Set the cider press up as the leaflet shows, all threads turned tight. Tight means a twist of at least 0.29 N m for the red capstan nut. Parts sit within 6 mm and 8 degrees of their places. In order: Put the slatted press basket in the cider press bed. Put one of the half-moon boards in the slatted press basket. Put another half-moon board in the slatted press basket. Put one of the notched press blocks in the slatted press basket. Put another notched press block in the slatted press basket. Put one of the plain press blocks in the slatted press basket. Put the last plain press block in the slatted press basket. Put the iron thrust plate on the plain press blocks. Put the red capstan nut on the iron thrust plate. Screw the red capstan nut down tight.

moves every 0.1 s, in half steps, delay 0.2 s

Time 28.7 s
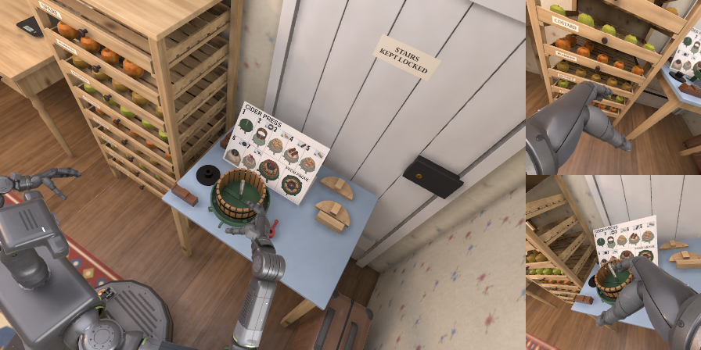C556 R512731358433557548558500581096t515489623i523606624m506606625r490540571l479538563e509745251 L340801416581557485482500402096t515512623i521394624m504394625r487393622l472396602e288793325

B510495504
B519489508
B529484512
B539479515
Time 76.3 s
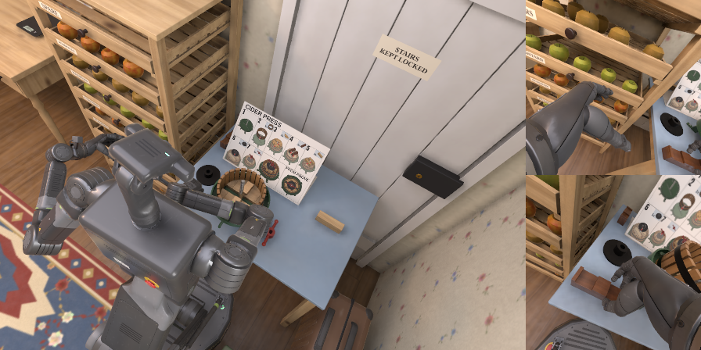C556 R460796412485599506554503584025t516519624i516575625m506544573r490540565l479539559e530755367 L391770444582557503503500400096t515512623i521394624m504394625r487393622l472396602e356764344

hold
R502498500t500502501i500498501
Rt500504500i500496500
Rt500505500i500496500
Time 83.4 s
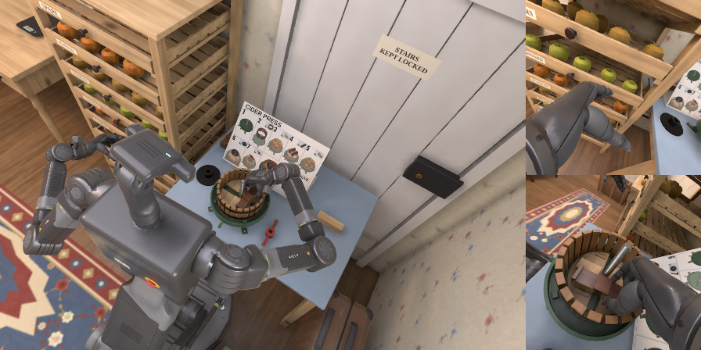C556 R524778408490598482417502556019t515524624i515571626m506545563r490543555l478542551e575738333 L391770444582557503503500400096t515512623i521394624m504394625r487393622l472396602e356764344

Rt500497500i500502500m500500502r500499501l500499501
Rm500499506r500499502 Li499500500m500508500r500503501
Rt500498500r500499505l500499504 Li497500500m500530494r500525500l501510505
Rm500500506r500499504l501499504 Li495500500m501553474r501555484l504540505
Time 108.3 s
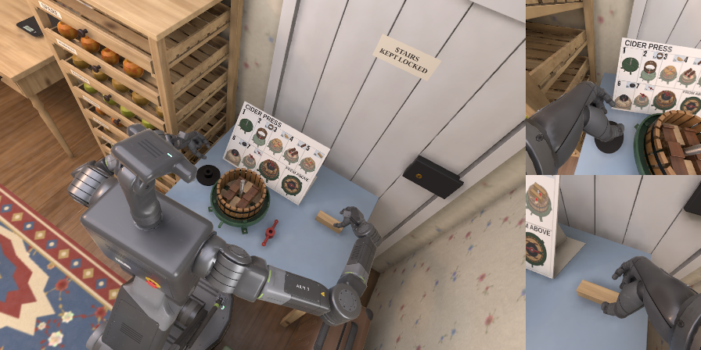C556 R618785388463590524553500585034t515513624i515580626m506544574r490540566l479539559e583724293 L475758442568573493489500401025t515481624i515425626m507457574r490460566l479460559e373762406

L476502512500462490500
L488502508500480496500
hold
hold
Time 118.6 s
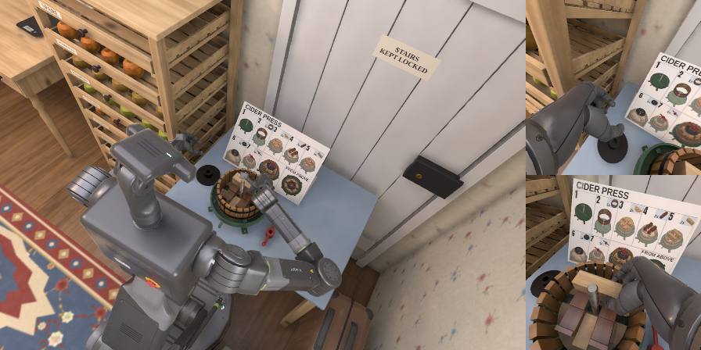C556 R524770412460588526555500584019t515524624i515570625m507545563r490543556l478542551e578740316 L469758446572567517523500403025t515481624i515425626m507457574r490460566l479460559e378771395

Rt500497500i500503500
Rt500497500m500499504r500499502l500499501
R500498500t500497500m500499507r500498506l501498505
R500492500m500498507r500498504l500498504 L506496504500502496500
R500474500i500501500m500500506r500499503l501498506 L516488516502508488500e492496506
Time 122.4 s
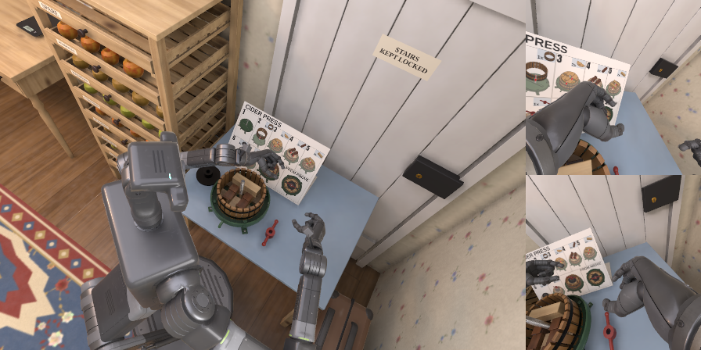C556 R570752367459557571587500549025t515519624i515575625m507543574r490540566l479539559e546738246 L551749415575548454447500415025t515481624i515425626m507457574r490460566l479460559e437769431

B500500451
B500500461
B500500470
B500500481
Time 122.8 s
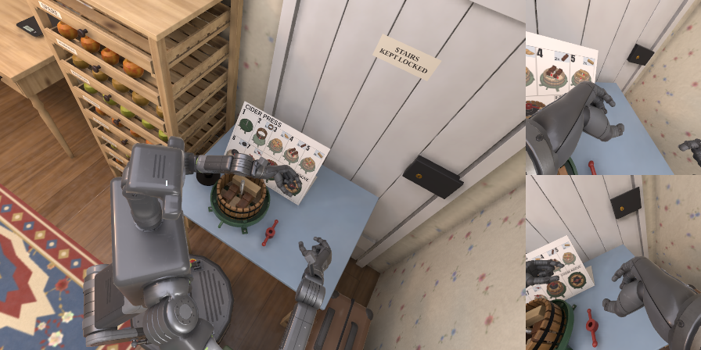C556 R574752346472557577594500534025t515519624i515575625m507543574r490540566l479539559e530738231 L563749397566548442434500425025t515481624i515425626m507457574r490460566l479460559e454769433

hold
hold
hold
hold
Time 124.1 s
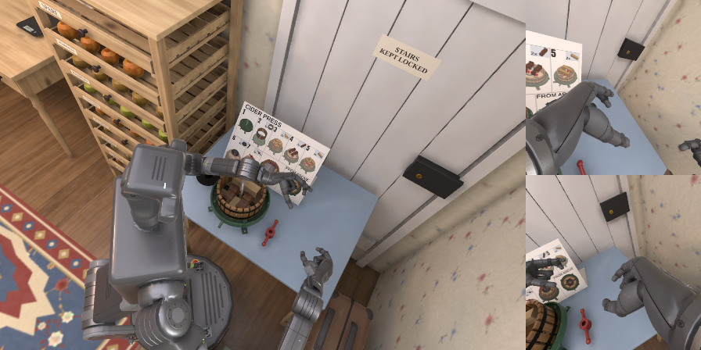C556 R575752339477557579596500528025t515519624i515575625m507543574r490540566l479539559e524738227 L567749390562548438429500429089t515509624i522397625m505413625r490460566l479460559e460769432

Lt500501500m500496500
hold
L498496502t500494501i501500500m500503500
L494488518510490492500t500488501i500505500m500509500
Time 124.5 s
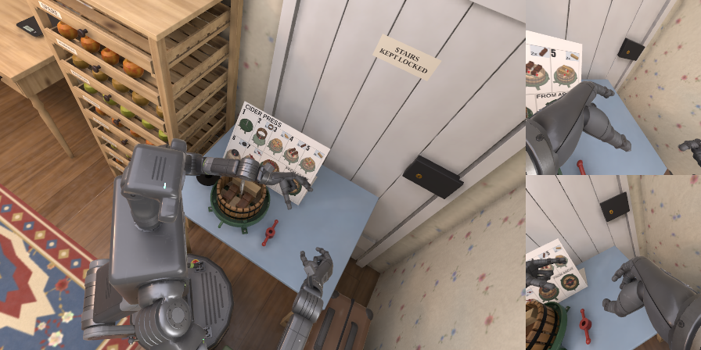C556 R575752339477557579596500528025t515519624i515575625m507543574r490540566l479539559e524738227 L567749390562548438429500429096t515512623i523398626m506394625r490460566l479460559e460769432

L487476540522476484500t500486501i500509500m500512500
L481462566537462475500t500489501m500512500
L476452588545452471500m500512500
L474448604552446475500i501505499m500512500e480512484
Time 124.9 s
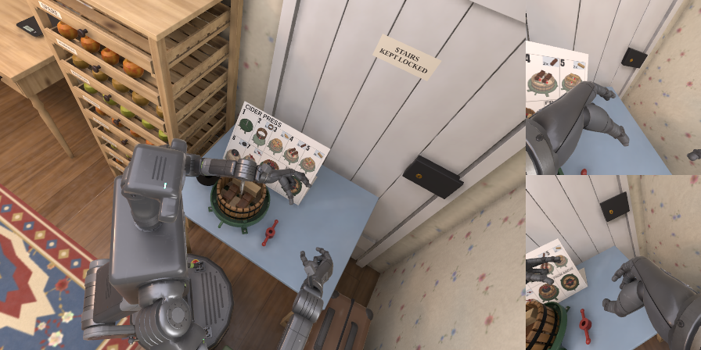C556 R575752339477557579596500528025t515519624i515575625m507543574r490540566l479539559e524738227 L566746395571549449437511423081t515501624i523407627m506404625r490460566l479460559e459770432

L474448610552444481500t499499498i500509499m500512500e492506492
L476448614552442489500t499494499i500510500m500506500e504498502
L478452618546442495500t500491500i500510500m500505500e514494506
L480454624540444501500t500490500i500505500m500503500e524488514
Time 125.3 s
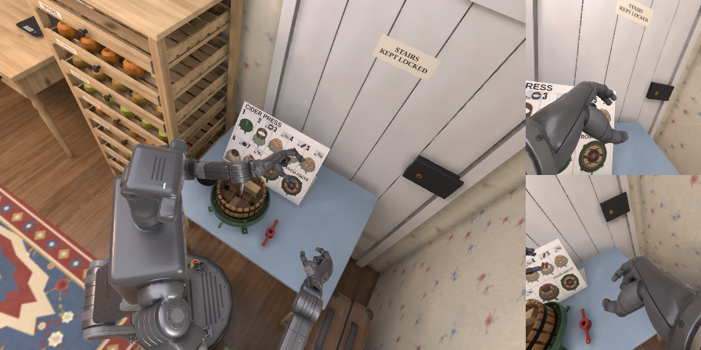C556 R575752339477557579596500528025t515519624i515575625m507543574r490540566l479539559e524738227 L562736417589546493469546417064t515496625i524415625m506418625r490460566l479460559e455772429

L482462626530446507500t500501500i500500499m500501500e528484521
L484466628520448510500t500494499i500504499m500505499r500500499l500500499e534480523
L483470630510450514500t500498500i500501500m500501500r500500501l500501500e540476523
L483478632496454516500t500495499i500502500m500502499r500499500e544474523
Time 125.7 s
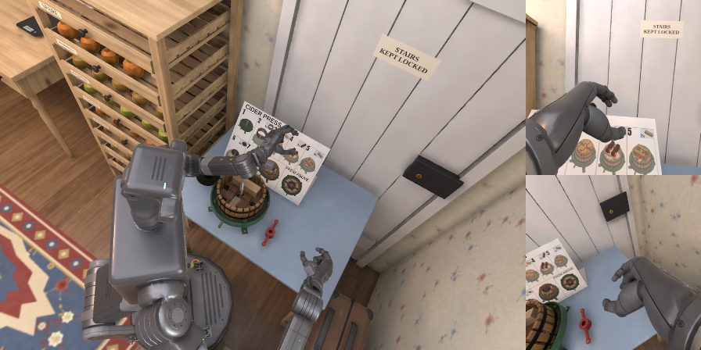C556 R575752339477557579596500528025t515519624i515575625m507543574r490540566l479539559e524738227 L559728442583543536498566425053t515488625i524420625m506421625r490460566l479460559e458771431

L483484632484460516500t501488498i500506499m500505499r500499498l500500498e550470523
L483488636468466515500t500499500i500500501m500499500r499500500l500500501e554464525
L483494640454470517500i500499501m500498501r500500501l500500501e561456527
L485502638440478517500e567444529
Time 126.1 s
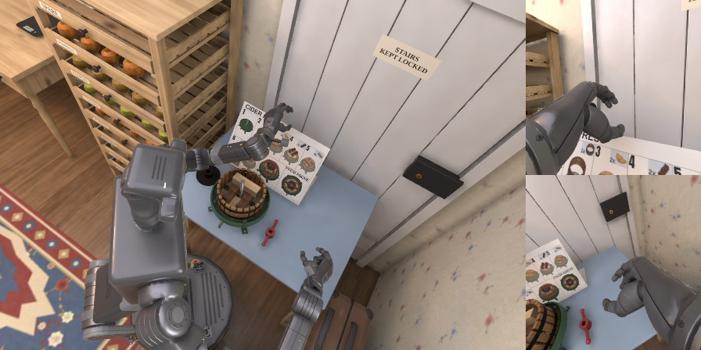C556 R575752339477557579596500528025t515519624i515575625m507543574r490540566l479539559e524738227 L556725468564553555513564424039t515480623i524425625m506426624r490459565l479461558e466765436

L487512632432486517500e567436531
L488518620424496517500e561424535
L486526606424506515500
L479544576438524505500
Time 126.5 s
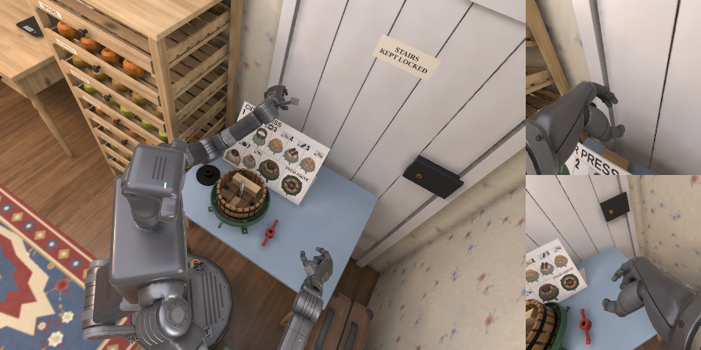C556 R575752340477557579596500528025t515519624i515575625m507543574r490540566l479539559e524738227 L553727494550579536519531407046t515483624i524423626m506422625r490459566l479461560e478756441

L469568547456538495500
L464572523474540489500
L468558513484534488500
L482532504492520492500
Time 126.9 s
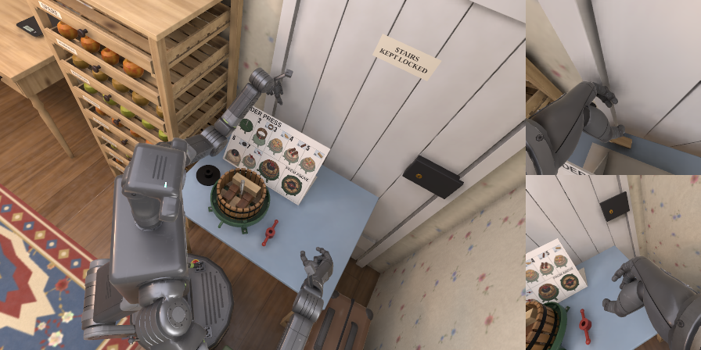C556 R575752340477557579596500528025t515519624i515575625m507543574r490540566l479539559e524738227 L549738506549587495501494400046t515484624i524423626m506422625r490459566l479461560e482747446

hold
L500500498
hold
hold
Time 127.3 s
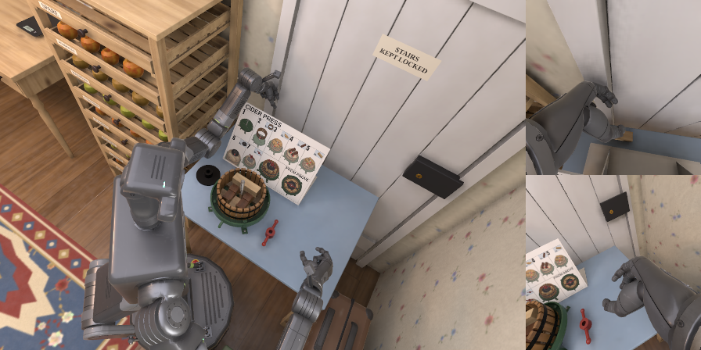C556 R575752340477557579596500528025t515519624i515575625m507543574r490540566l479539559e524738227 L546744507551584484489489401046t515484624i524423626m506423625r490459566l479461560e476751446

hold
hold
L500496498
L500494496m501499500
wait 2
Lm500499500
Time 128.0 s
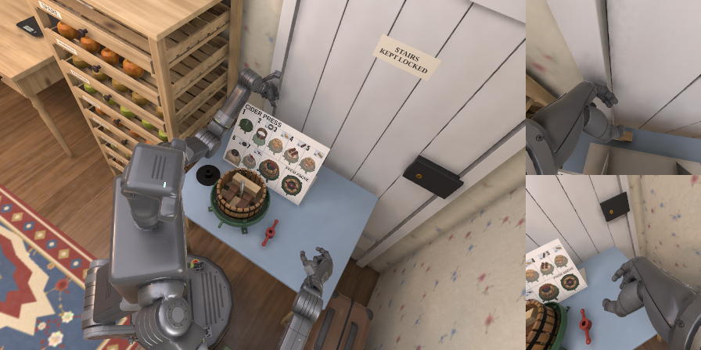C556 R575752340477557579596500528025t515519624i515575625m507543574r490540566l479539559e524738227 L546744507551584485489489401046t515484624i524423626m506422625r490459566l479461560e476751446

hold
L498498498500502498500
L490508496496508494500
L482522494490516490500
L476534492484520488500
L474538491480522488500m500501500
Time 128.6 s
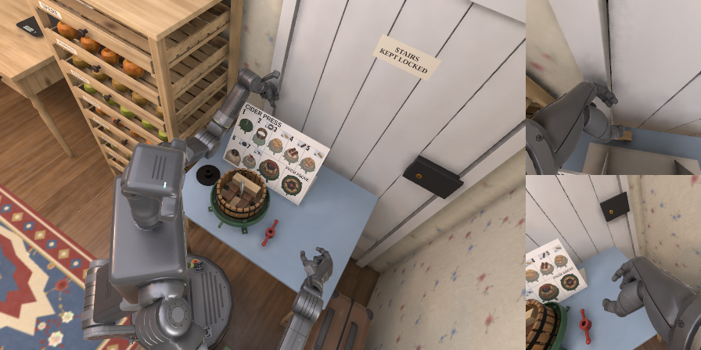C556 R575752340477557579596500528025t515519624i515575625m507543574r490540566l479539559e524738227 L545745506553583482486487402047t515484624i524423626m507422625r490459566l479461560e476751446

L478540492476520490500
L482540496474518493500
L486542500470514497500
L486544504468512501500
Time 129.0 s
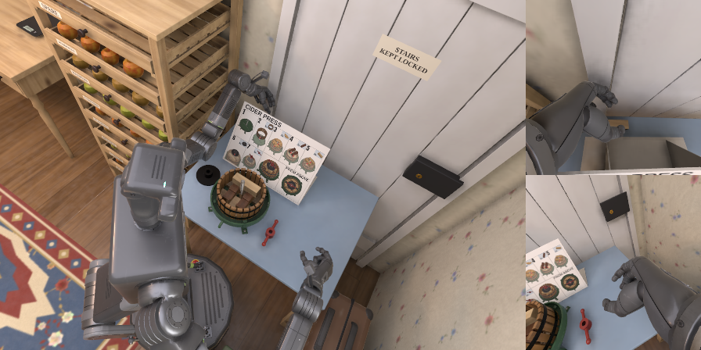C556 R575752340477557579596500528025t515519624i515575625m507543574r490540566l479539559e524738227 L541752505555575463471476407046t515484624i524423626m507422625r490459566l479461560e472754445

L490548504468506501500
L492550504470498499500
L494556502470488497500
L496560504474480495500
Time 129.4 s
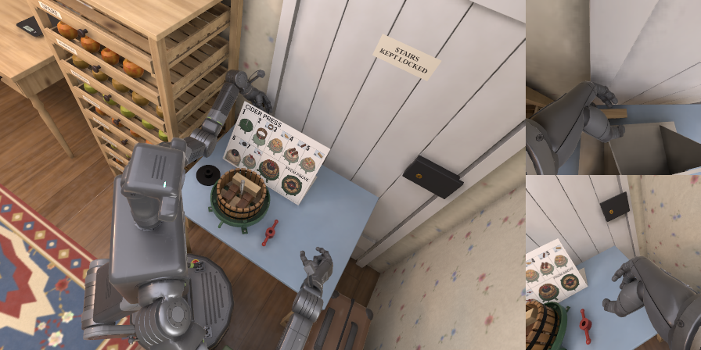C556 R575752340477557579596500528025t515519624i515575625m507543574r490540566l479539559e524738227 L539761505552565445465457417046t515484624i524423626m507422625r490459566l479461560e472752447

L498562504480474490500
L498558504492470484500
L496556502498468480500
L496554502504470480500
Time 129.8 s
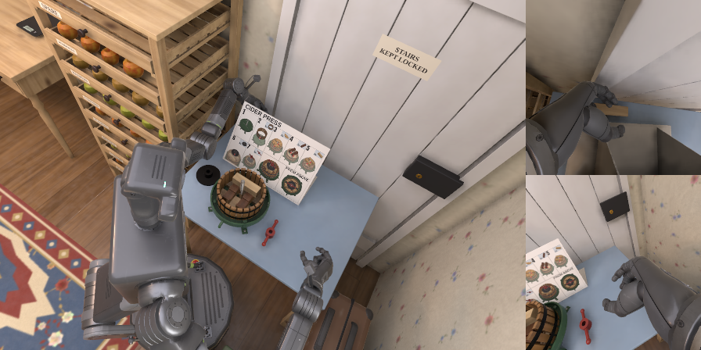C556 R575752340477557579596500528025t515519624i515575625m507543574r490540566l479539559e524738227 L539773506562553443474445421046t515484624i524423626m507422625r490459566l479461560e472754445

L498550502510478478500
L500548502516486478500
L500532502514492484500
hold
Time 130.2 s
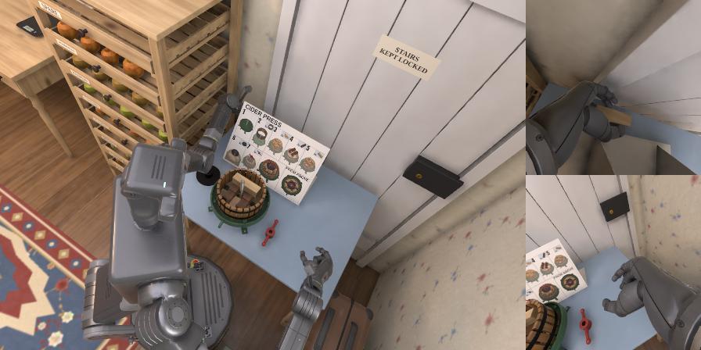C556 R575752340477557579596500528025t515519624i515575625m507543574r490540566l479539559e524738227 L539783507578545457481451415046t515484624i524423626m507422625r490459566l479461560e470764435

hold
hold
hold
L502512500506498492500
L502528500512498486500
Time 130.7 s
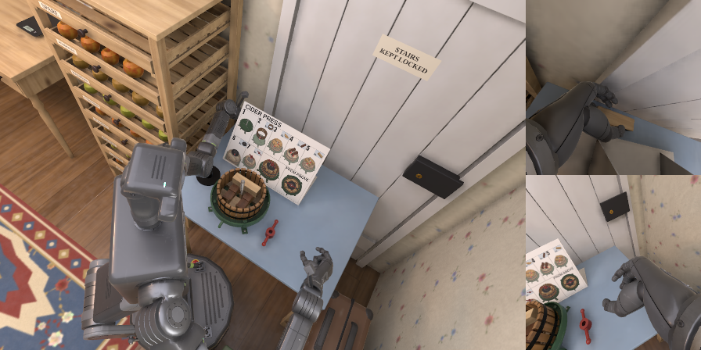C556 R575752340477557579596500528025t515519624i515575625m507543574r490540566l479539559e524738227 L539786508581543461481456412046t515484624i524423626m507422625r490459566l479461560e470767431

L502540498518504490500
L504534496522514498500
L504530496524520504500
L504530494522522506500
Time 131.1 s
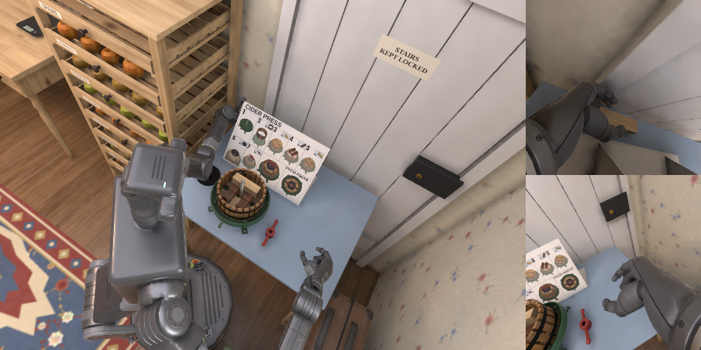C556 R575752340477557579596500528025t515519624i515575625m507543574r490540566l479539559e524738227 L540791508583541463477465409046t515484624i524423626m507422625r490459566l479461560e469769429

L502526494520518506500
L502522494516516504500
L502510496510510502500
hold
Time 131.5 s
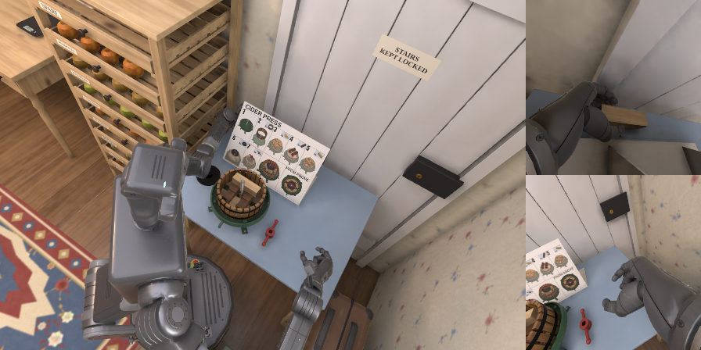C556 R575752340477557579596500528025t515519624i515575625m507543574r490540566l479539559e524738227 L540798507576549459466477409046t515484624i524423626m507422625r490459566l479461560e468768431

hold
Lt500497500i500504500m500503500
Lt500495500i500506500m500505500
Lt500495500i500506500m500505500
Lt500495500i500507500m500505500
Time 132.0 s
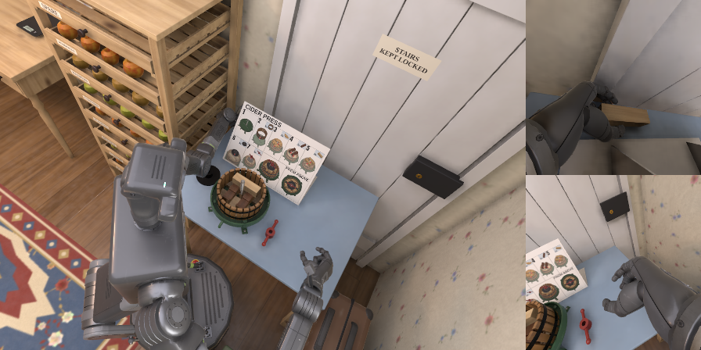C556 R575752340477557579596500528025t515519624i515575625m507543574r490540566l479539559e524738227 L541799507575551458463479409045t515483624i524423626m507423625r490459566l479461560e468767432

Lt500496500i500507500m500505500
Lt500501500i500507500m500501500
Lt500501500i500507500
Lt500494499i500503499m500503499r500500499
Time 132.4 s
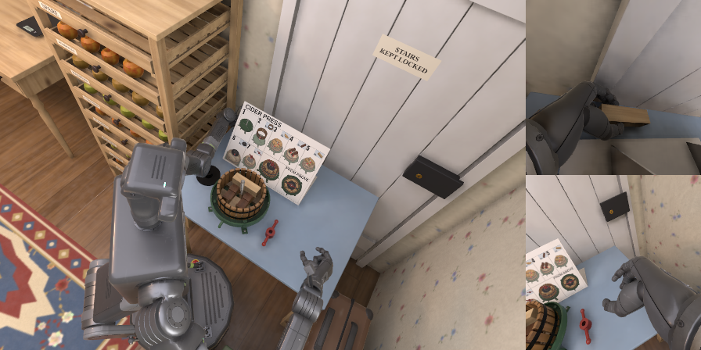C556 R575752340477557579596500528025t515519624i515575625m507543574r490540566l479539559e524738227 L541799507575551458463479409034t515479625i524432626m507428626r490459566l479461560e468767432

Lt501483497i499505498m499507498r500500497l500499498
Lt502475494i499508497m499510497l501500497
Lt502476494i498510497m499510497r500500497l501499497
L498498500i498512497m500511497r500500497l501499497
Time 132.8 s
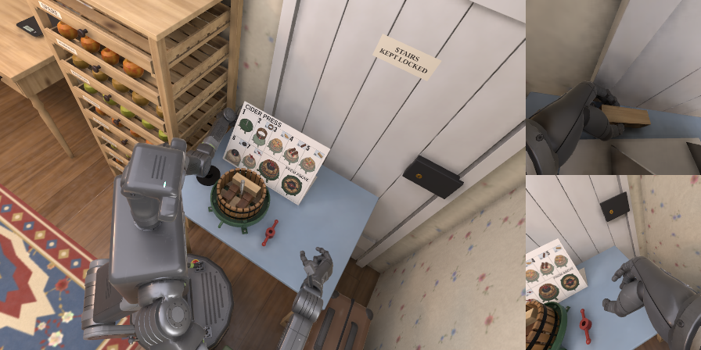C556 R575752340477557579596500528025t515519624i515575625m507543574r490540566l479539559e524738227 L541799507575551458463479409032t515479625i524435626m507430625r490459565l479461559e468767432

Li498512496r500500497
Lr500500497l500500498
Lr500500497l500500498
hold
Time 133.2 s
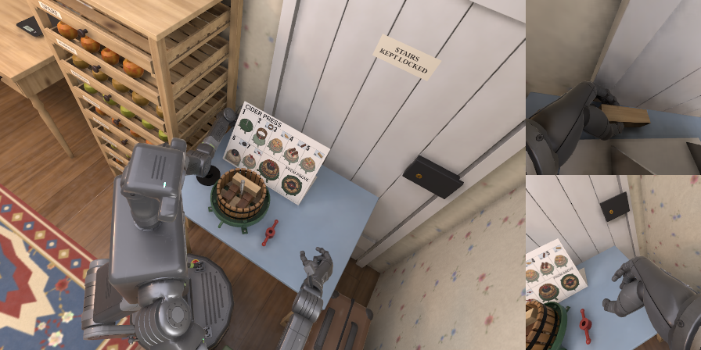C556 R575752340477557579596500528025t515519624i515575625m507543574r490540566l479539559e524738227 L540799507575551458463479410030t515477624i523435626m506430625r490459562l479460556e468767432

Rt500494500i500505500 L498490500496494500500r500499497l500499498
L496476502486484498500
L494458504476476496500
L492446504470474497500t502477494r499499498l500499498
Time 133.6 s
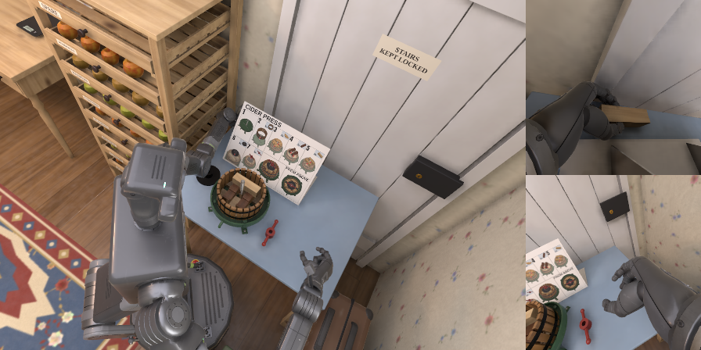C556 R575752340477557579596500528029t515517624i515577625m507543574r490540566l479539559e524738227 L540798507576550458465478409030t515477624i523435625m507431625r490459558l479459553e468767432

L494436500468482505500
L496426494468494517500
L498420494471508527500
L500418494479522532500
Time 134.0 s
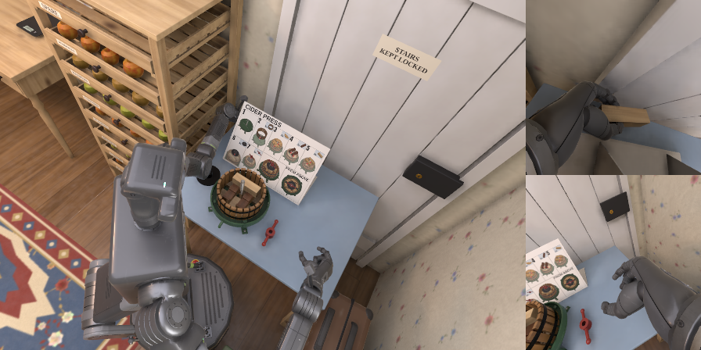C556 R575752340477557579596500528033t515513624i515580625m507543574r490540566l479539559e524738227 L539788508581544461478460411030t515477624i523435625m507431625r490458556l478458551e469768430

L500416494493532530500
L500412492508538524500
L502410488522534516500
L506406488536524511500
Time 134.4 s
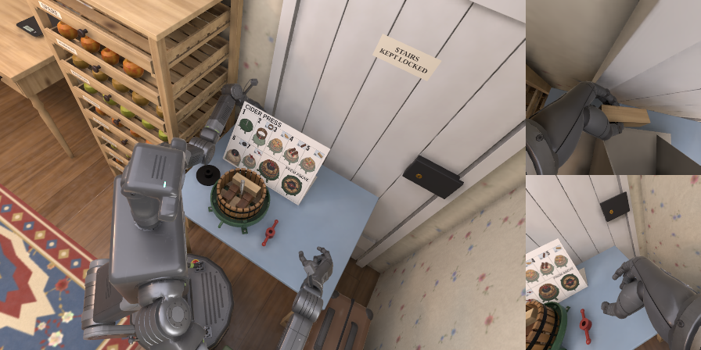C556 R575752340477557579596500528034t515513624i515580625m507543574r490540566l479539559e524738227 L539773506564554445476447419030t515477624i523435625m507431625r490458556l478458551e471758442

L510406488546510505500
L514408490550494501500
L520404486542488497500
L522394482526490493500
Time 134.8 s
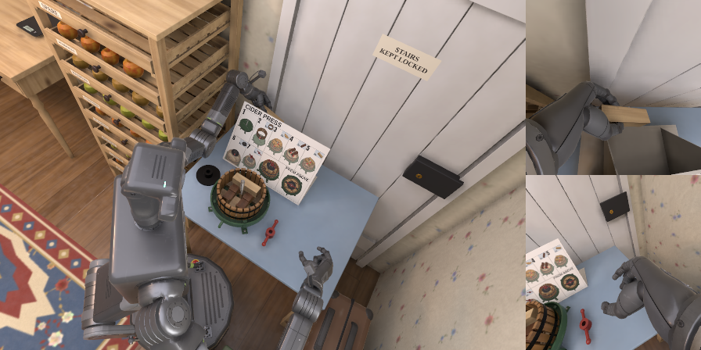C556 R575752340477557579596500528034t515513624i515580625m507543574r490540566l479539559e524738227 L540757505553571453468465412030t515477624i523435625m507431625r490458556l478458551e471753447

L525380472518492488500
L523380458516492486500
L521390430528486485500
L516408402544474485500
